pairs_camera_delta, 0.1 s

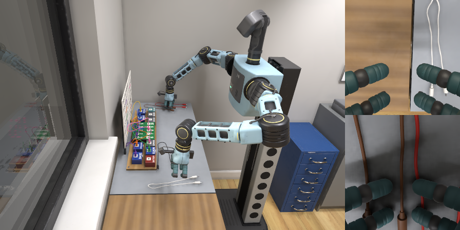R -25 -46 1870, -4 87 49, 21 -47 86, 19, tips 19 -17 109, 19 17 108, -19 18 109, -19 -18 108. L 18 246 1046, -16 87 47, -6 -48 87, 27, tips 19 22 109, 19 -21 109, -19 -22 109, -19 21 109. Base. Camera 854, 4 -88 -48

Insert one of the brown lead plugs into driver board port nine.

R: position x=+0 y=+3 z=+2 rotation rx=-0.1 ry=+0.1 rz=-0.2 grip=+1 thumb thumb_x=+0 thumb_y=+0 thumb_z=+1 index index_x=+0 index_y=+1 index_z=+1 middle middle_x=+0 middle_y=+1 middle_z=+1 ring ring_x=+0 ring_y=+0 ring_z=+0 | L: position x=-1 y=+0 z=+0 rotation rx=+0.0 ry=+0.0 rz=-0.1 grip=+1 thumb thumb_x=+0 thumb_y=+1 thumb_z=+0 index index_x=+0 index_y=+0 index_z=+0 middle middle_x=+0 middle_y=-1 middle_z=+0 ring ring_x=+0 ring_y=+0 ring_z=+0 | base forward=+0 left=+0 turn_left=+0.0
